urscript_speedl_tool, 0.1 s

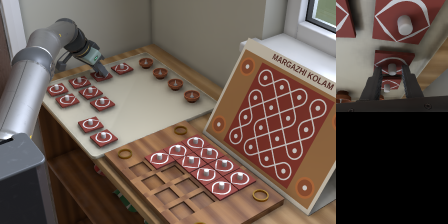R -232 817 1463, 37 84 40, -73 0 68, 31. Camera 851, 0 56 83, 100 0 0

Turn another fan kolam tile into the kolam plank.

speedl(in_tool([-0.002, 0.000, -0.003, 0.00, 0.00, 0.00]), a=5)
rq_move(255)
